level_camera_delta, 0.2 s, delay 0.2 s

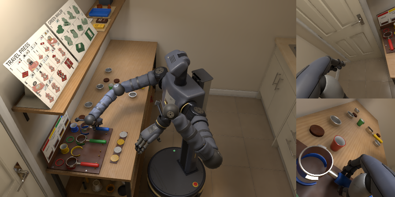R -406 1386 1237, 0 100 0, 12 0 99, 21, tips 15 27 124, 24 63 125, 6 63 125, -10 42 56, -22 42 51. L -7 955 745, 0 100 0, 92 0 40, 96, tips 15 12 123, 21 -106 124, 4 -106 125, -13 -107 122, -28 -104 102. Base. Camera 1440, -1 66 75, 100 1 0

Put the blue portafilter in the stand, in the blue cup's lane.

R500511499500499500485t502520494i499490497m499489496r500500501l500500500 L501500500
